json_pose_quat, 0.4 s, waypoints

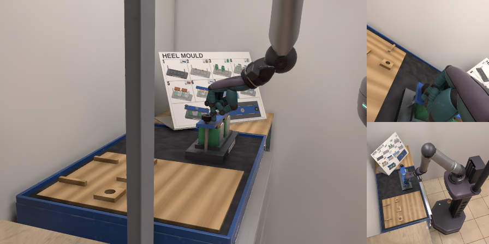R 489 -164 129, 26 -4 -97, 96 -14 26, 0, tips 21 44 80, 18 44 123, 6 43 75, -10 40 66, -22 39 60. Base. Camera 253 762 357, 32 -91 -25, -94 -34 3
{"arm": {"position": [0.489, -0.164, 0.129], "rotation": [0.099, 0.750, 0.648, 0.085], "gripper": 0.000, "thumb": [0.021, 0.044, 0.080], "index": [0.018, 0.044, 0.123], "middle": [0.006, 0.043, 0.075], "ring": [-0.010, 0.040, 0.066], "little": [-0.022, 0.039, 0.060]}, "base": [0.000, 0.000, 0.000]}

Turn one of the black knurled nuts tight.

{"arm": {"position": [0.517, -0.155, 0.129], "index": [0.017, 0.048, 0.125], "middle": [0.006, 0.044, 0.075], "ring": [-0.010, 0.040, 0.067]}}
